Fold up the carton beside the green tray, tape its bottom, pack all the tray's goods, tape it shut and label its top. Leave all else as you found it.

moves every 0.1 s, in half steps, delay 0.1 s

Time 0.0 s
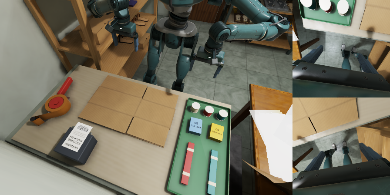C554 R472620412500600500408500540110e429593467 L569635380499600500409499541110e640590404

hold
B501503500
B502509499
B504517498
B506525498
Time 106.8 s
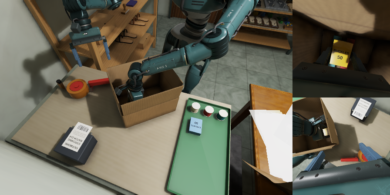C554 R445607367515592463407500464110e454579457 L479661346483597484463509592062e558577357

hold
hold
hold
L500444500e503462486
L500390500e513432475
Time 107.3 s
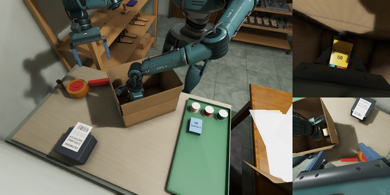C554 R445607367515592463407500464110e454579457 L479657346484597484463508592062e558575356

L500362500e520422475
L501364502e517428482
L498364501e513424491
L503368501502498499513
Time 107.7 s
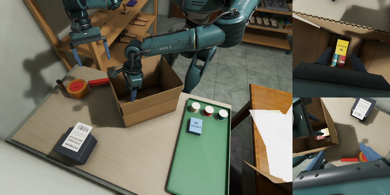C554 R445607367515592463407500463110e454579457 L479628346483597484463509592062e562558352

L522376493502494499500
L548396486503486498500
L584440472508472497500
L614482462511462495500e594484465
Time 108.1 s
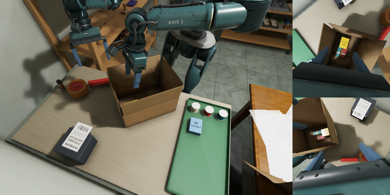C554 R445607367515592462407500463110e454579457 L489607343486598485453507588075e572548348

L630504458511456495500e610492467
L631508460511456495500e612498475
L631508460511456495500e615504483
L629508460511456495500e611510490
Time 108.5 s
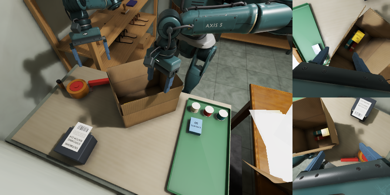C554 R445607367515592463407500463110e454579457 L516607334493599489428502569075e596547342

L629512460511456495500e609512499
L627522461511458495500e604514506
L610550467509464496500
L590582473508470497500
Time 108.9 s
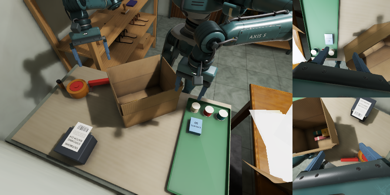C554 R445607367515592463407500463110e454579457 L542612326498600496411500545075e617551343

L565608479507480496500
L548622483505484497500
L539628487503486498500e507538500
L536620489502488499500e500534500
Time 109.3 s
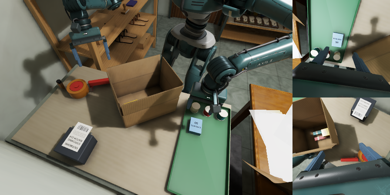C554 R445607367515592463407500464110e454579457 L554637322500600500405500532075e623560344

L524574494
L511526498
L500500500
hold
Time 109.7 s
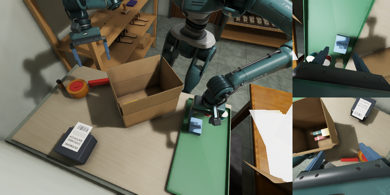C554 R445607367515592463407500464110e454579457 L557647321500600500404500530075e623563344

L499508498
L501550497
L502590496
L503594498
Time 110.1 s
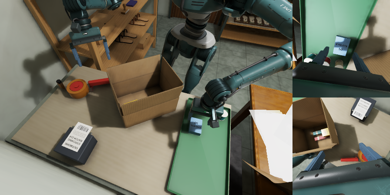C554 R445607367515592463407500464110e454579457 L557657321500600500404500530075e620567343

L501568497500498500496
L500534500
L500510500498500501500
L500500500498500501496
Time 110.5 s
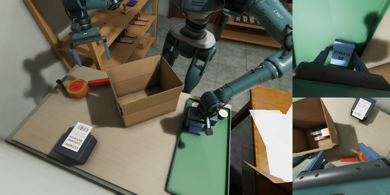C554 R445607367515592463407500464110e454579457 L557666321500600500404500529071e617571343

hold
L500500500500500500496
hold
L500500500500500500496
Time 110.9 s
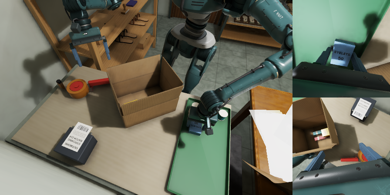C554 R445607367515592463407500464110e454579457 L557666321500600500404500529063e617571343

hold
L500500500500500500496
hold
L500500500500500500496
